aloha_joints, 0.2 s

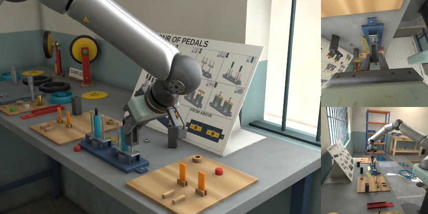R joints 50 57 5 71 27 89 35, 487 -305 866, 1 74 -67, -100 1 0, 24. Torso joints 483. Camera -54 -1015 1196, 63 71 -30, 75 -67 -1
[0.865, 1.000, 0.095, 1.232, 0.473, 1.554, 0.618, 0.22, 0.483]

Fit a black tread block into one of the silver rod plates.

[0.864, 1.027, 0.093, 1.231, 0.472, 1.531, 0.606, 0.00, 0.483]
